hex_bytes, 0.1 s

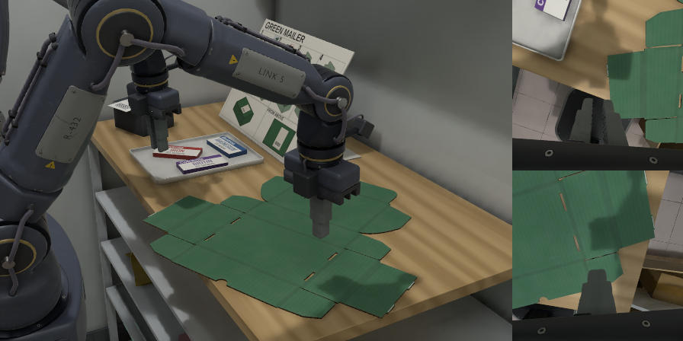R 102 487 852, 5 100 6, 69 1 -73, 0. L -190 477 1171, 5 100 7, 70 1 -72, 11. Base. Camera 1411, 0 42 91, 100 0 0

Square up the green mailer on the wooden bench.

85280089180581A7BFFFF7CB8F487C80C8117ABFFB800800800
